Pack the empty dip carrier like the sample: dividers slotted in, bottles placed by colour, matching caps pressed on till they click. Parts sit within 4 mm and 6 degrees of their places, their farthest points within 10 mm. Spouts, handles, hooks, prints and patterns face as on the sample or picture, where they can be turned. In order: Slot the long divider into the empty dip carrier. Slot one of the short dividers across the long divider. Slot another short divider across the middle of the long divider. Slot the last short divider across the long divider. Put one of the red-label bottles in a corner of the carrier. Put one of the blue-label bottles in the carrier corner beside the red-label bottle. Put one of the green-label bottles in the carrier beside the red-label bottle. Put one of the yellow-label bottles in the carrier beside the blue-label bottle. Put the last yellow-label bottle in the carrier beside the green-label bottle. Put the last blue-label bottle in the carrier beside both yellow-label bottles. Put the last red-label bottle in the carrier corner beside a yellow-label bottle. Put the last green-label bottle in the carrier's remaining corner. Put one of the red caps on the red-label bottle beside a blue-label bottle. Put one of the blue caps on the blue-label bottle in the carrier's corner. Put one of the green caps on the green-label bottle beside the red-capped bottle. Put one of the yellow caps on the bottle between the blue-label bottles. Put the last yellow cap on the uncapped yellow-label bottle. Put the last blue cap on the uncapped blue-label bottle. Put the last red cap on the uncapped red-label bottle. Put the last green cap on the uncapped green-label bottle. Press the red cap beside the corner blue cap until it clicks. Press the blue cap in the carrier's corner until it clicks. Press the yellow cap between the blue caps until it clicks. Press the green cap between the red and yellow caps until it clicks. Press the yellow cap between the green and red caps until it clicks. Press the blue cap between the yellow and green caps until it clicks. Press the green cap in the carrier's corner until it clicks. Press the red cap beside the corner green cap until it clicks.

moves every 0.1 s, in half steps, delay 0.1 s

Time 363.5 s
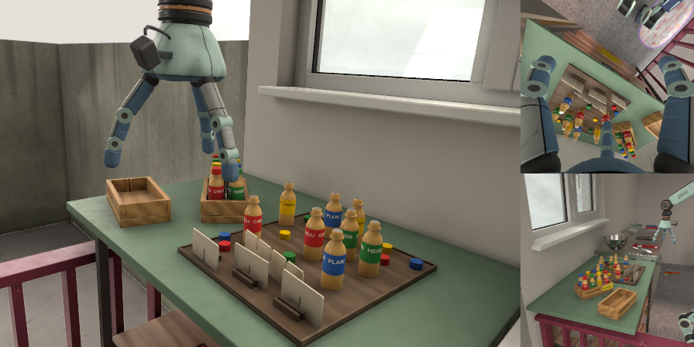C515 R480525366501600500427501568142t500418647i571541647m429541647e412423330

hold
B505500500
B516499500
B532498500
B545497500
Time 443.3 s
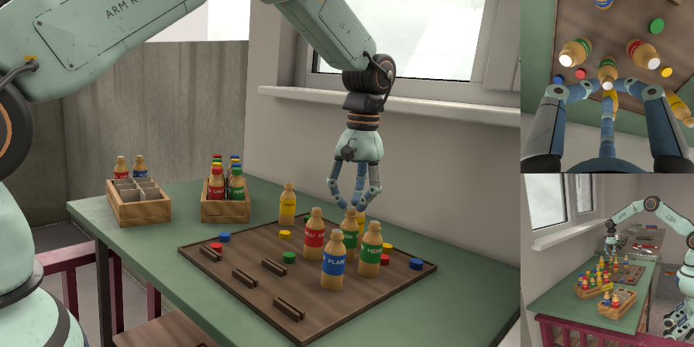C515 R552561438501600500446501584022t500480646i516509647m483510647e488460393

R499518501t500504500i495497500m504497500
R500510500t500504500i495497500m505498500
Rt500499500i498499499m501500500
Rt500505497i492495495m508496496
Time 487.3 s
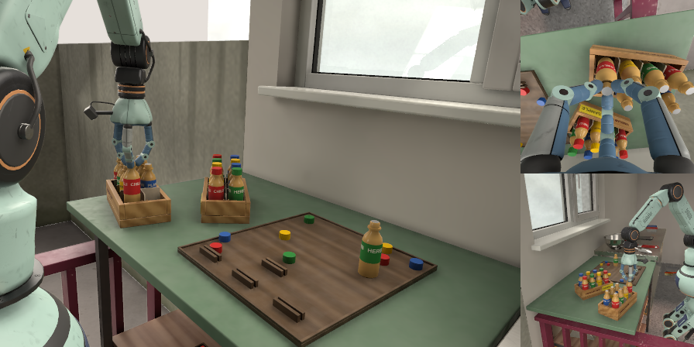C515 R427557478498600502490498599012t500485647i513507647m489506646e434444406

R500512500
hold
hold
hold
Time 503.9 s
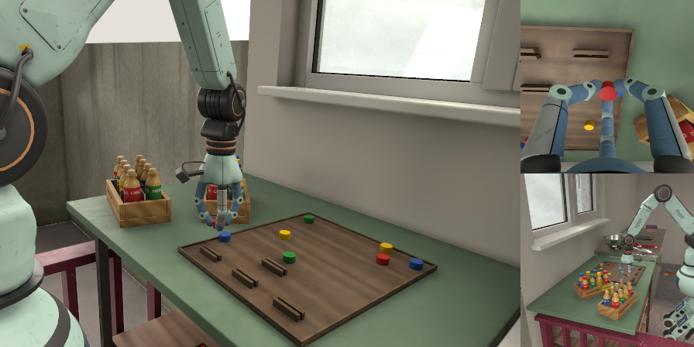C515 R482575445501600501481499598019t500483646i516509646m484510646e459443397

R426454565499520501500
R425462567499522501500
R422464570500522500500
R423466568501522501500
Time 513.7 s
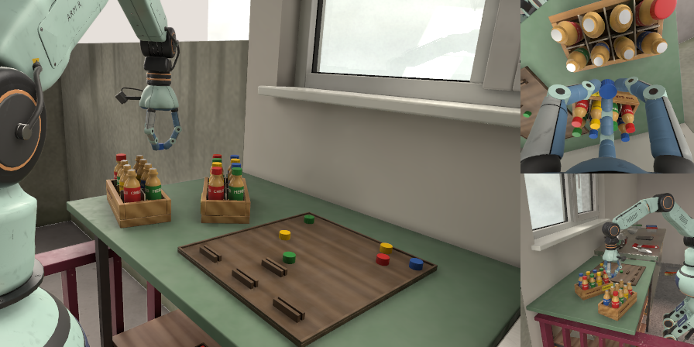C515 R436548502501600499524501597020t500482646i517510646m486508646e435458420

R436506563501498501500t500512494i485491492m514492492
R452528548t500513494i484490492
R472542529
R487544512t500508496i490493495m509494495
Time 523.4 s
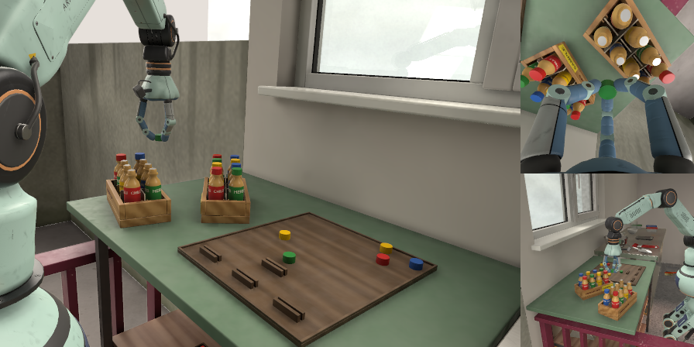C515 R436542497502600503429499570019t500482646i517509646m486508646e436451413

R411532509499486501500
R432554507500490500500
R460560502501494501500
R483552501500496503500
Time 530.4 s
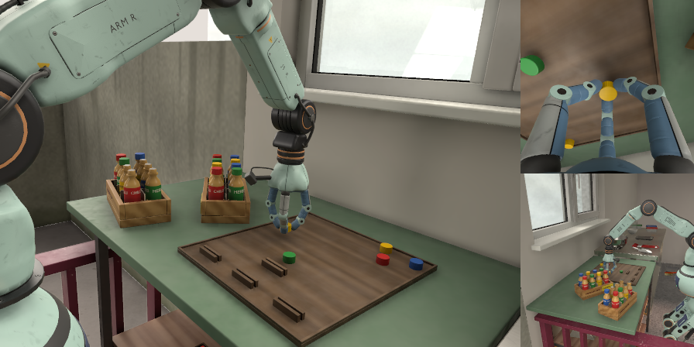C515 R520582460501600501521499598020t500483646i516509646m483509646e478466408

R453416523499496501500
R435428531500494500500
R423444536499494499500
R416456540499494501500
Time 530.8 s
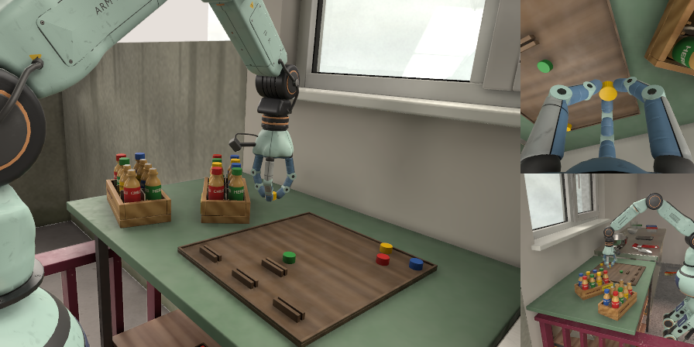C515 R509565466501600501518499598020t500483646i516509646m483509646e470456405

R412464542499494501500
R412470542500492500500
R409472542500492500500
R409474542500492503500i483492491m517492491
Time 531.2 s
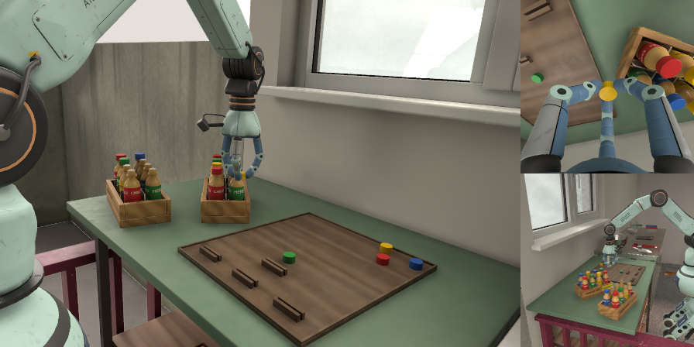C515 R490557475502600500513500599020t500483646i516509646m483509646e460451406

R410472543500492503500
R410472543500494500500
R409472542500494500500
R409472542501492501500
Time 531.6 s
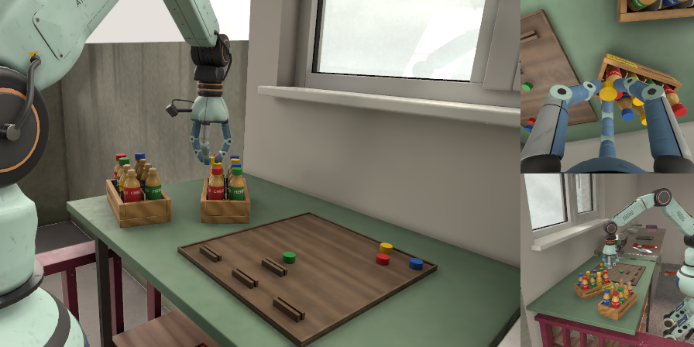C515 R470551484501600500508500600020t500484646i516509646m484510646e451450409

R409472542501492501500
R410474543500492500500
R410474543499494501500
R408476544499494501500
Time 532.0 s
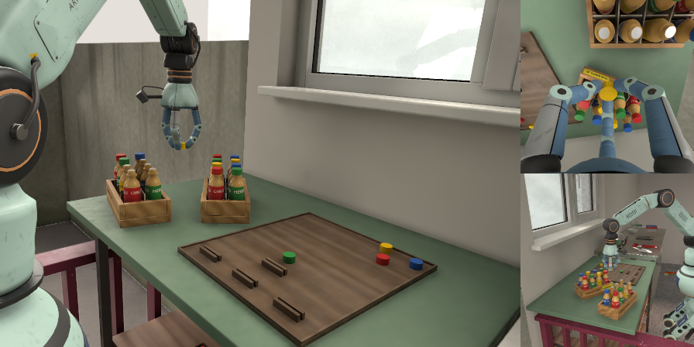C515 R450545494501600500502500600020t500484646i516509646m484510646e443451413

R409488542501492501500
R415504542501492501500
R431528532500494500500
R450548523i482493491m516491491
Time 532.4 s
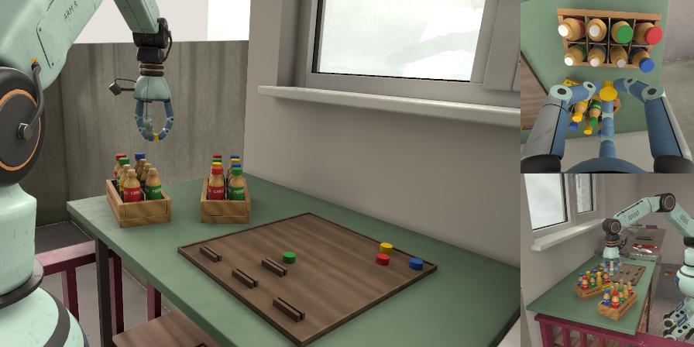C515 R431544503501600500497500600020t500484646i516509646m484510646e434457419

R474552511501498501500
R490546505
R499528501
hold
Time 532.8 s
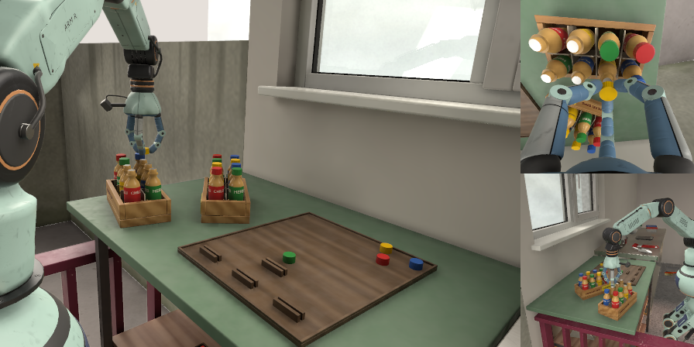C515 R426554505501600500496500600020t500484646i516510646m483510646e430463423

hold
hold
R500508497
R500514497
R500518497
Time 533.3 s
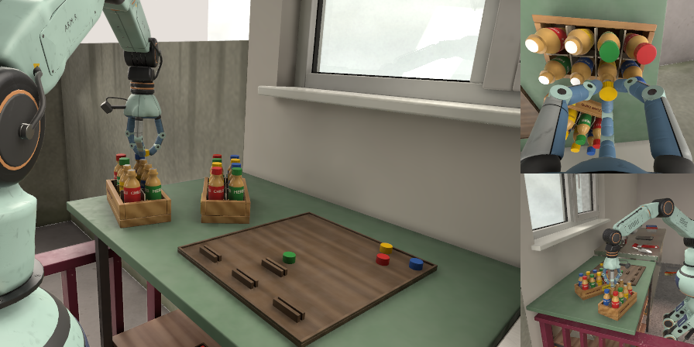C515 R426555505500600500496500600020t500484646i516510646m483510646e431463424

R499518499
R500514500
R500510500
R500508500
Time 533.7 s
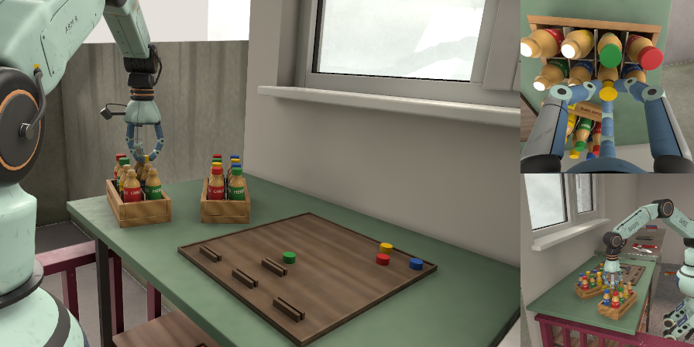C515 R426559505500600500496500600020t500484646i516510646m483510646e431464424

R500508500
hold
Rt500511495i483492491m517492491
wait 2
R500504500t500506498i491496496m509496496
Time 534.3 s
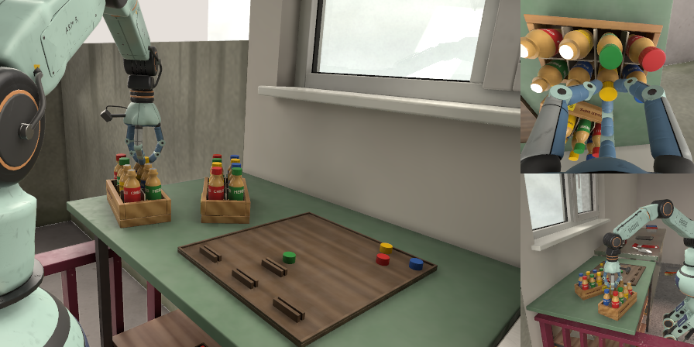C515 R426560505500600501496499600020t500484646i516510646m484510646e431464424

R500506500t500500499i499500500m500499500
Rt500498500i502501500m498501500
Rt500496500i503502500m497502500
R500500500t500492500i506504500m494504500
R500492500t500491500i507504500m493504500
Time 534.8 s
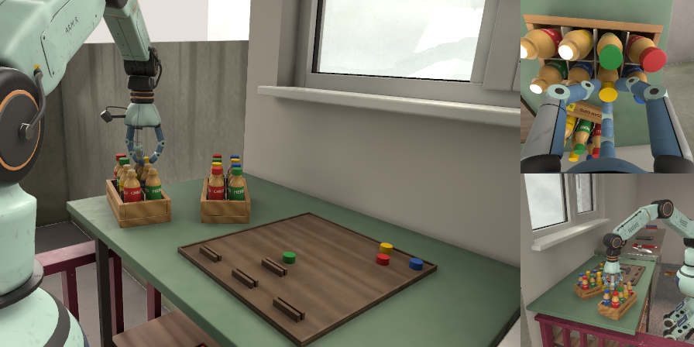C515 R426560505500600501496499600026t500480646i518511646m481511646e431465425

R500474500t500494500i505502500m496502500
R501460499i502500500
R511446497500502500500
R526440491500504500500
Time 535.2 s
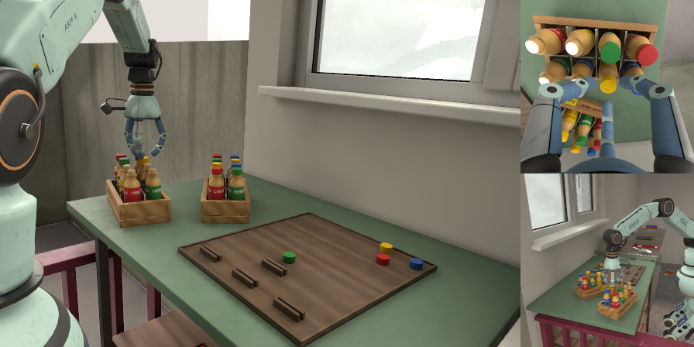C515 R426554505500600501496499600038t500473646i524514646m476514646e431463423

R554450481501510499500
R580468470501514499500
R594488466500516500500
R601502464499516499500
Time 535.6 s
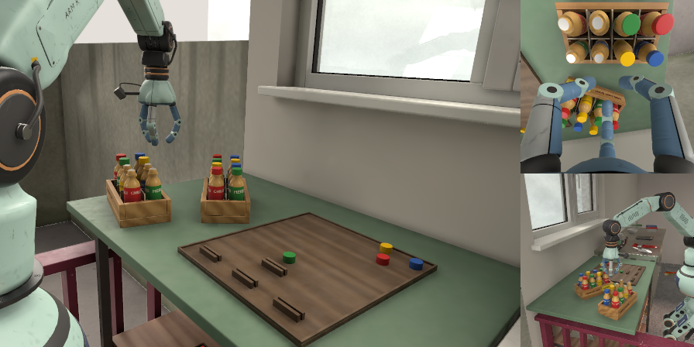C515 R439545500501600502504498600038t500473646i523513646m476514646e436455418

R603512463500516497500
R601514461501518499500
R600516463501518499500
R601516464501516499500
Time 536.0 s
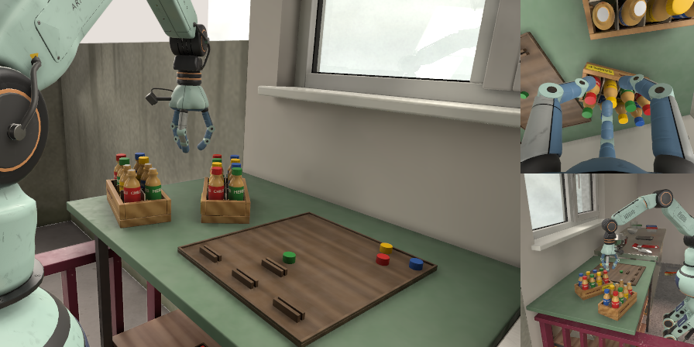C515 R462547492502600502517498599038t500473646i523513646m476514646e445451412

R601516464501516499500
R600516463501518499500
R600516463500518497500
R601514464500516497500
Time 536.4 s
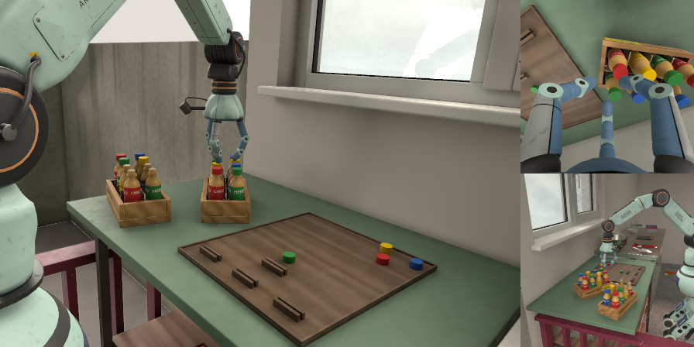C515 R484551483503600503529497596038t500473646i523513646m476514646e454451409

R601516464501516499500
R601516464501516499500
R600514463501516499500
R600514463501518499500
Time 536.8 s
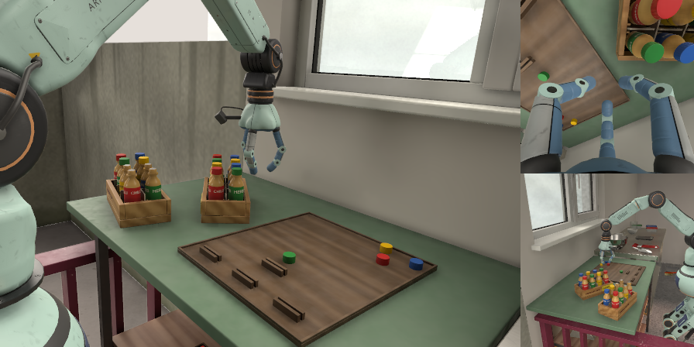C515 R506554476504600503540496591038t500473646i523513646m476514646e464453406

R600516463501518499500
R601516464501516499500
R601518464501516499500
R601516464501516499500
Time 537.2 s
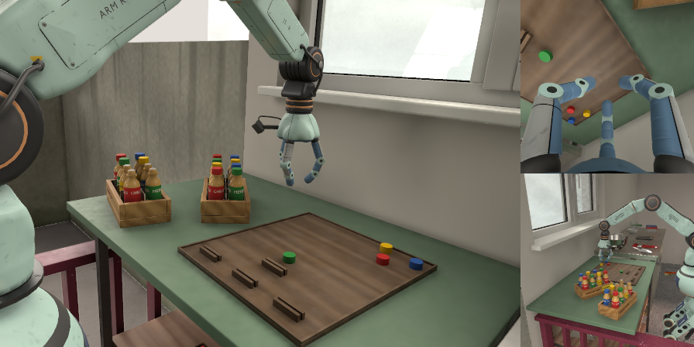C515 R528557467504600503552495585038t500473646i523513646m476514646e474458404

R601516464501516499500
R600516463501518499500
R599518464501518499500
R600520463501516499500
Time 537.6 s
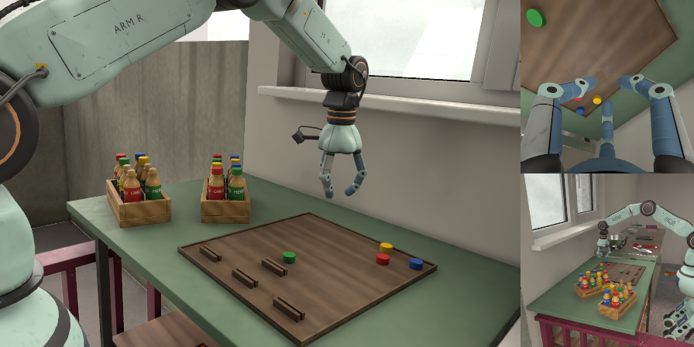C515 R550561459505600504562494578038t500473646i523513646m476514646e485467402

R599528464501516499500
R593540468503516497500
R578560473503512497500
R560574478501510499500
